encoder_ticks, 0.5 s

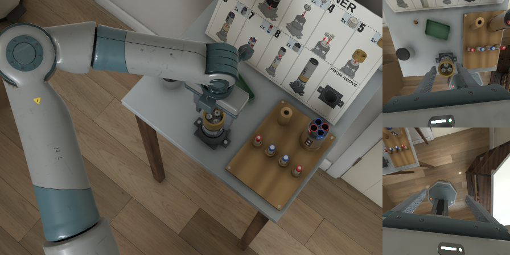R joints 126 20 -80 109 -50 98 -84, 398 -20 330, 0 0 -100, 0 -100 0, 128. L joints -17 116 15 117 110 -75 57, 459 474 118, 1 0 -100, 42 -91 0, 66. Torso joints 619. Camera 202 125 1253, 16 29 -94, 87 -50 -1
3483,2273,1137,3293,1477,3159,1087,128,1851,3372,2215,3384,3304,1198,2699,66,619

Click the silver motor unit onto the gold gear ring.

3482,2274,1137,3293,1476,3159,1086,128,1807,3437,2272,3334,3367,1200,2687,70,619
